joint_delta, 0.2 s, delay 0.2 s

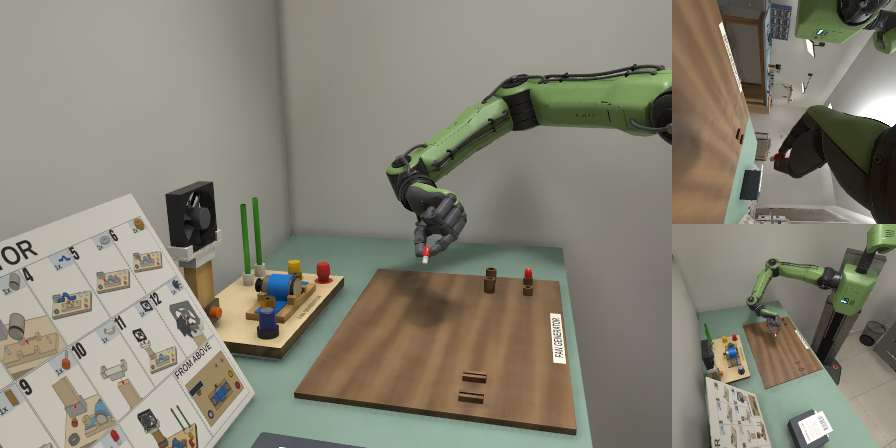R joints -25 90 95 63 5, 449 -323 135, 75 52 -41, -44 85 28, 0, tips 16 37 125, 16 59 125, 7 45 63, -10 43 55. Torso joints 638. Base. Camera 976 424 428, -43 -86 -27, -89 46 -3

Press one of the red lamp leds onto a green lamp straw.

R519519546290465499t502517494i502484494m500500500r500500500 T498 B500500500
